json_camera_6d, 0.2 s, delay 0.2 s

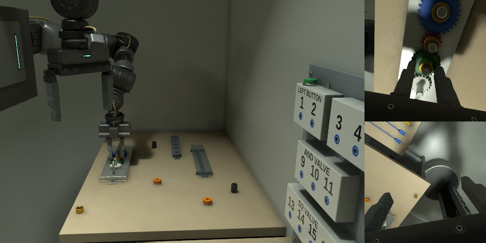R -198 -25 689, -1 96 26, -64 20 -74, 110. L -245 122 1282, 0 96 26, 100 -1 6, 31. Base. Camera 517, 0 -96 -27
{"right": {"position": [-0.198, -0.025, 0.689], "rotation": [0.770, 0.173, -0.614, -0.638, 0.201, -0.743], "gripper": 0.110}, "left": {"position": [-0.245, 0.122, 1.282], "rotation": [-0.060, -0.264, 0.963, 0.998, -0.015, 0.058], "gripper": 0.031}, "base": [0.000, 0.000, 0.000]}

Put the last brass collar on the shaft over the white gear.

{"right": {"position": [-0.198, -0.025, 0.689], "rotation": [0.770, 0.173, -0.614, -0.638, 0.201, -0.743], "gripper": 0.110}, "left": {"position": [-0.254, 0.091, 1.219], "rotation": [-0.061, -0.265, 0.962, 0.998, -0.015, 0.059], "gripper": 0.037}, "base": [0.000, 0.000, 0.000]}
